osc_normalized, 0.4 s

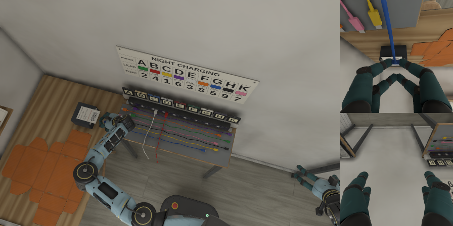R 391 -349 1229, 57 0 -82, 0 100 0, 112, tips 19 -66 131, 19 66 131, -19 66 131, -19 -66 131. L 447 608 937, 7 71 -70, -100 10 -1, 9, tips 19 11 130, 19 -14 130, -19 -4 130, -19 6 130. Base. Camera 150 156 2227, 32 9 -94, 27 -96 0

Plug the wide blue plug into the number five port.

[0.000, 0.000, 0.000, 0.000, 0.000, 0.000, -1.00, 0.000, 0.000, 0.000, 0.000, 0.000, 0.000, 0.000, 0.000, 0.000, 0.000, 0.000, 0.000, 0.014, 0.040, 0.470, 0.010, -0.004, -0.430, 1.00, 0.000, 0.000, 0.000, 0.000, 0.000, 0.000, 0.000, 0.000, 0.000, 0.000, 0.000, 0.000, 0.000, 0.000, 0.000]
